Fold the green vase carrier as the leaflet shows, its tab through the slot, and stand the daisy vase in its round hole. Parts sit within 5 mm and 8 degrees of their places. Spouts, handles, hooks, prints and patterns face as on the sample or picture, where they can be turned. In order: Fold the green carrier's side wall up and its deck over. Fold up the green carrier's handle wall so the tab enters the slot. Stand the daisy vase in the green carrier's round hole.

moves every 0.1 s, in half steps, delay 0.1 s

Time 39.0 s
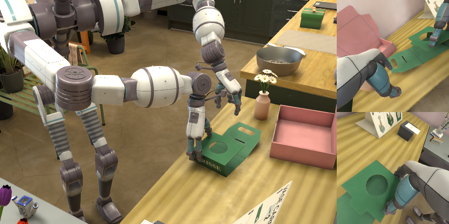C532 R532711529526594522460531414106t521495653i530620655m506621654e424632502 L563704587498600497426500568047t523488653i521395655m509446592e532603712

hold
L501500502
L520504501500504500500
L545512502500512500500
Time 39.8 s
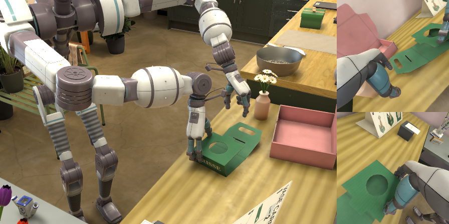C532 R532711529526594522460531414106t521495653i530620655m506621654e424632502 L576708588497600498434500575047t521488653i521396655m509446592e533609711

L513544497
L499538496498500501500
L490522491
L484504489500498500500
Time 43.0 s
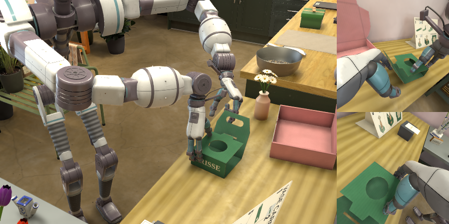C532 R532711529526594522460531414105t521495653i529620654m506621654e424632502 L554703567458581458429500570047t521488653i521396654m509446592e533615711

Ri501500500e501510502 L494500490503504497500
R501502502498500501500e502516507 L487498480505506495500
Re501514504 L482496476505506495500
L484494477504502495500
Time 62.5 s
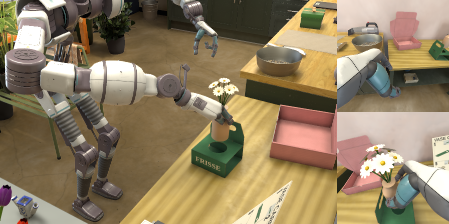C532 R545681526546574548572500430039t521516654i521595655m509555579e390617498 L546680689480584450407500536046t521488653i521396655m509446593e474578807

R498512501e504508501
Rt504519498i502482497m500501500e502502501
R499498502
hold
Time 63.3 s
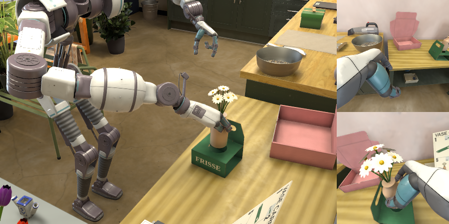C532 R544686526547574548572500430039t522516654i521595655m509556579e389619498 L546680689480584450407500536046t521488653i521396655m509446593e475579807

R498534501
R500540500
R499550502
R500550500e509526505
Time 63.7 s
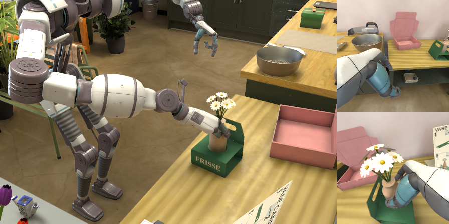C532 R544695527547574548571500430039t522516654i521595655m509556579e390626499 L546680689480584450407500536046t521488653i521396655m509446593e475579807

R498544499e507522504
R498536499e503522505
R498524499e503518505
R500516500e503512503
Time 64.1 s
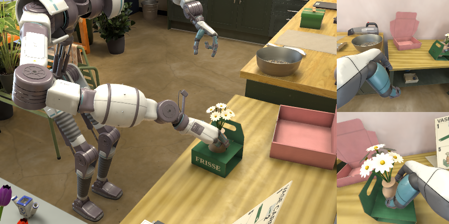C532 R544704527547574548571500430039t522516654i521595655m509556579e391630500 L546680689480584450407500536046t521488653i521396655m509446593e475578807

R499510502e502508501
R499502502e502502501
hold
hold
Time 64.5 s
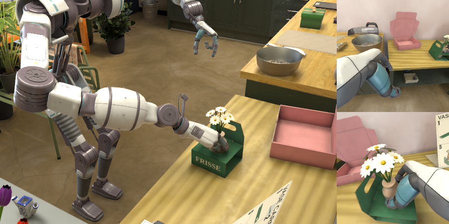C532 R544707527547574548571500430039t522516654i521595655m509556579e392632500 L546680689480584450407500536046t521488653i521396655m509446593e475578807

R498498499
hold
R500500500t502515498i502486498
Rt501505500i501495500
Rt500499500i500501500
hold
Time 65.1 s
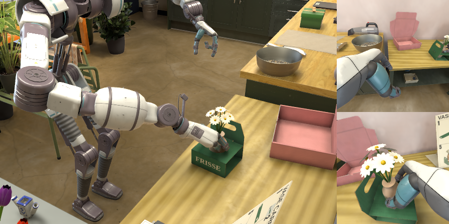C532 R544707527547574548571500430040t522515654i521596655m509556579e392632501 L546680689480584450407500536046t521488653i521396655m509446593e475579807

Ri500501500
Rt500499500i500501500
Rt500497500i500503500
Rt500494500i500509500m500499504
Rt500492500i500511500m500500507
Rm500500507
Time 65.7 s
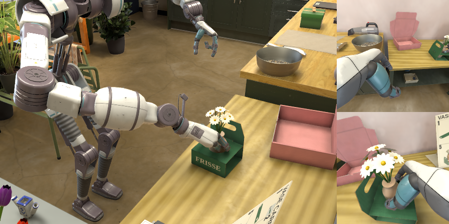C532 R544707527547574548571500430049t522510654i521603655m509555581e392631501 L546680689480584450407500536046t521488653i521396655m509446593e475579807

Rt500498500m500500508
Rm500499506
Rm500499506
hold
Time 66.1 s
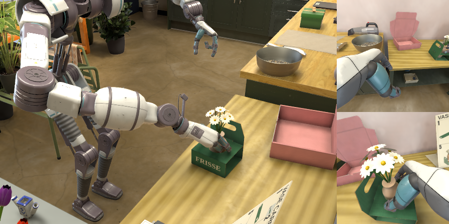C532 R544707527547574548571500430055t521506654i521609655m509555590e392631500 L546680689480584450407500536046t521488653i521396655m509446593e475579807

hold
R498498499
R497496497
R494488492
R489480489
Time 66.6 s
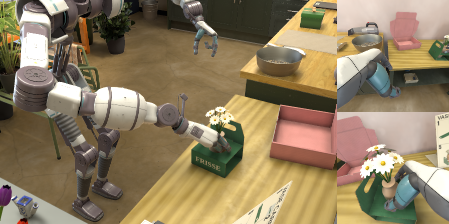C532 R544706526547574548571500430055t521506654i521609655m509554593e391631500 L546680689480584450407500536046t521488653i521396655m509446593e475579807

R480468482
R472460474
R464444463
R456430455e450438484
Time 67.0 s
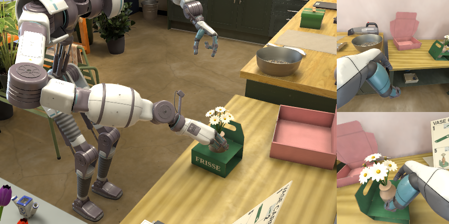C532 R539699522547574547571500430055t521506654i521609655m509554593e384624498 L546680689480584449407500536046t521488653i521396655m509446593e475579807

R452424454
R456432457
R474456474
R490486491
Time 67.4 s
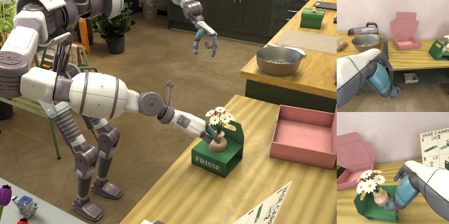C532 R531685513548574547571499429055t521506654i521609655m509554593e375615496 L546680689480584449407500536046t521488653i521396655m509446593e475578807

hold
hold
hold
R500498500
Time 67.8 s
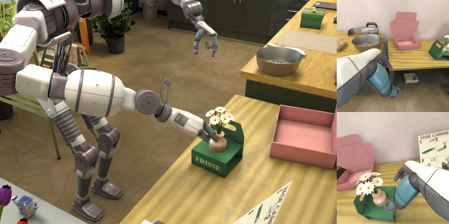C532 R529684512547574547571500430055t521506654i521609655m509554593e374614496 L546680689480584450407500536046t521488653i521396655m509446593e475578807

hold
hold
hold
hold
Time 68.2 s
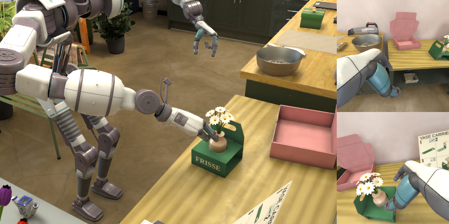C532 R529683512547574547571500430055t521506654i521609655m509554593e374614496 L546680689480584450407500536046t521488653i521396655m509446593e474578807

hold
hold
hold
hold
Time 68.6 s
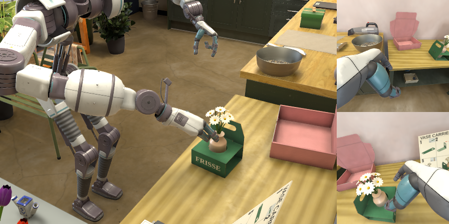C532 R529684512547574548571500430055t521506654i521609655m509554593e374614496 L546680689480584450407500536046t521488653i521396655m509446593e475578807

hold
hold
hold
hold
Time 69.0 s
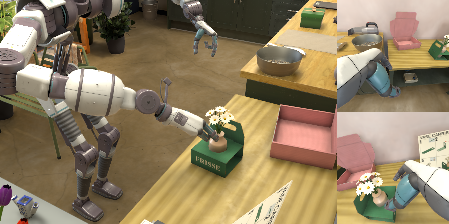C532 R529684512547574548571500430055t521506654i521609655m509554593e374614496 L546680689480584450407500536046t521488653i521396655m509446593e475578807

done
